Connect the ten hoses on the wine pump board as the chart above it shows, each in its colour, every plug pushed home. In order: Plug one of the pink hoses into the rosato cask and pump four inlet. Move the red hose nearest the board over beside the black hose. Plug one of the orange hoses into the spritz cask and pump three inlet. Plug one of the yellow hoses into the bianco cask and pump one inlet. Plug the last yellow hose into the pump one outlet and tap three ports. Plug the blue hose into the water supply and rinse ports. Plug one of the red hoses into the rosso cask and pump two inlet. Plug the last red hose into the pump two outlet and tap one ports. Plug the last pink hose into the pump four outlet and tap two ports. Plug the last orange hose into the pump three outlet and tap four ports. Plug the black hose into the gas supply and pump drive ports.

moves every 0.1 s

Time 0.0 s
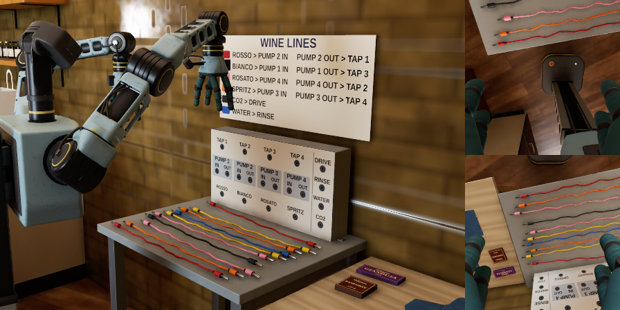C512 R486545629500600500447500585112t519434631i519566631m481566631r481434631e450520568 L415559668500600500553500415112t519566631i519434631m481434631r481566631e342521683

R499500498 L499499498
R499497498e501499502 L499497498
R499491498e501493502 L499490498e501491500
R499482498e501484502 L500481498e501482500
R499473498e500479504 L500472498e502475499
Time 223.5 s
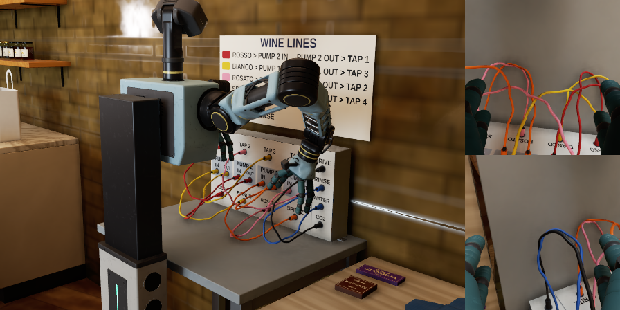C512 R541614630466592516443466574112t518434631i519565631m481565631r481434631e537525559 L481597696490599490423499563112t519566631i519434631m481434631r481565631e442558762

R480498480476500503500m500501500 L436505529500492525500e452489514
R481499481478501504500 L440505527499491524500
R484499483480501504500 L446505524499492522500
R487499488485501503500 L459504518499493517500
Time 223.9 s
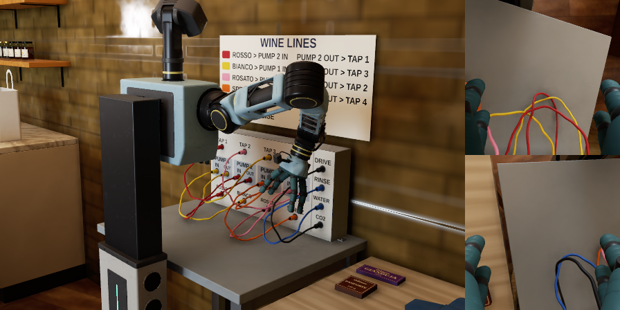C512 R535614623462592493444483581112t518434631i519566631m481566631r481434631e541527561 L461598705467593487420479556112t519566631i519434631m481434631r481566631e426556766

R492499492490500502500 L475502511
hold
hold
hold
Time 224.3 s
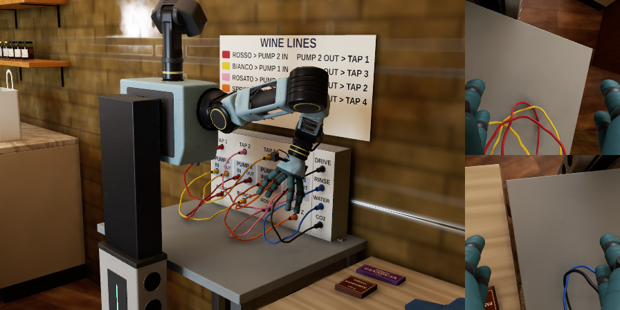C512 R533614621461591485445489583112t518434631i519566631m481566631r481434631e543530562 L455599708459590485420473553112t519566631i519434631m481434631r481566631e420556766

L499500499
hold
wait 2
L499501500
hold
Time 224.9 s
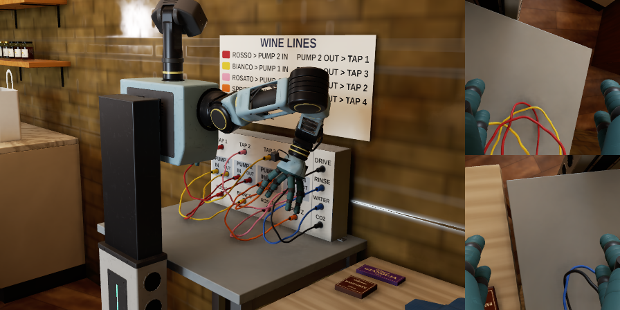C512 R533614621461591485445489583112t518434631i519566631m481566631r481434631e543530562 L455599708459590485420472553112t519566631i519434631m481434631r481566631e420556766

hold
hold
hold
hold
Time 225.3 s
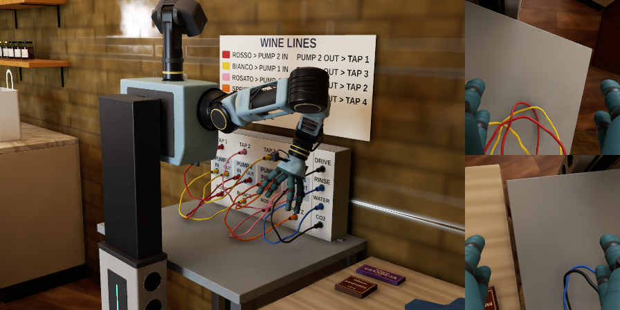C512 R533614621461591485445489583112t518434631i519566631m481566631r481434631e543530562 L455599708459590485420472553112t519566631i519434631m481434631r481566631e420556766

hold
hold
hold
hold
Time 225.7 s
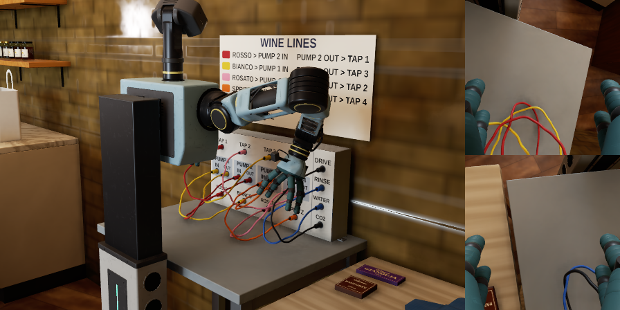C512 R533614621461591485445489583112t518434631i519566631m481566631r481434631e543530562 L455599708459590485420472553112t519566631i519434631m481434631r481566631e420556766

done
